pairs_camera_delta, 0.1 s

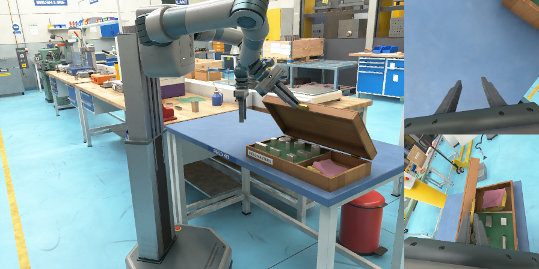R 375 -123 1336, 75 66 7, -63 74 -21, 9. L 223 -87 1831, 5 95 30, -31 30 -90, 56. Base. Camera 566, -5 -95 -30

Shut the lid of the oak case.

R: position x=-18 y=+23 z=-5 rotation rx=+3.7 ry=+1.3 rz=-5.0 grip=-2 | L: position x=+0 y=-1 z=-1 rotation rx=-0.1 ry=+0.0 rz=-0.1 | base forward=+0 left=+0 turn_left=+0.0
